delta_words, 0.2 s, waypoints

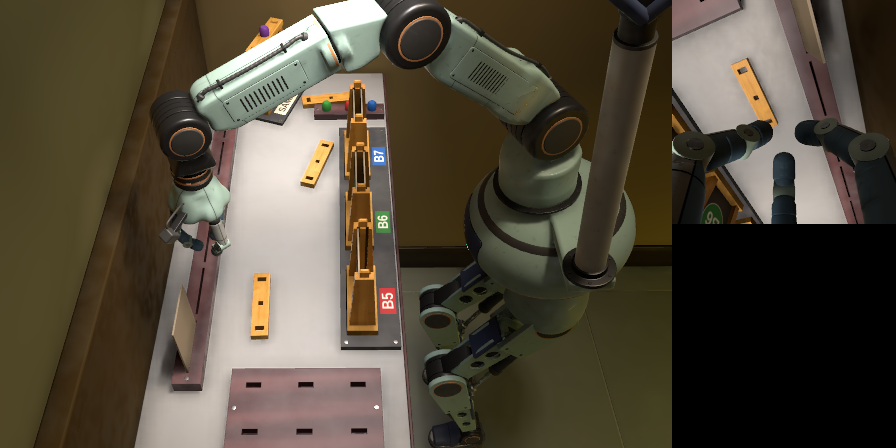R -215 880 735, 2 100 0, -64 1 77, 20, tips 0 -19 146, 16 9 147, -15 9 146. Base. Camera 1095, 0 75 66, 100 1 0

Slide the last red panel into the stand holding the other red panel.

R left 31 down 7 near 49 cw 6 tipleft 1 open 1t500500500i501500500m500500500 B500500500
